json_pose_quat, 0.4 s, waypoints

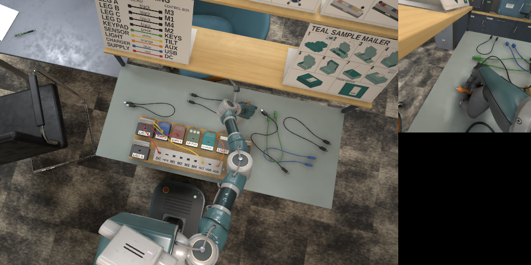R 707 -276 859, 48 -5 -88, -10 -99 0, 0, tips 18 36 105, 19 57 108, 7 43 68, -10 40 61, -21 39 55. Base. Camera 296 -117 2155, 16 4 -99, 23 -97 -1
{"arm": {"position": [0.707, -0.276, 0.859], "rotation": [0.014, 0.968, -0.050, 0.247], "gripper": 0.000, "thumb": [0.018, 0.036, 0.105], "index": [0.019, 0.057, 0.108], "middle": [0.007, 0.043, 0.068], "ring": [-0.010, 0.040, 0.061], "little": [-0.021, 0.039, 0.055]}, "base": [0.000, 0.000, 0.000]}

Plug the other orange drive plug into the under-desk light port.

{"arm": {"position": [0.707, -0.277, 0.877], "gripper": 0.001, "thumb": [0.019, 0.046, 0.101], "index": [0.021, 0.046, 0.102], "middle": [0.007, 0.043, 0.063], "ring": [-0.010, 0.041, 0.057], "little": [-0.021, 0.040, 0.052]}}
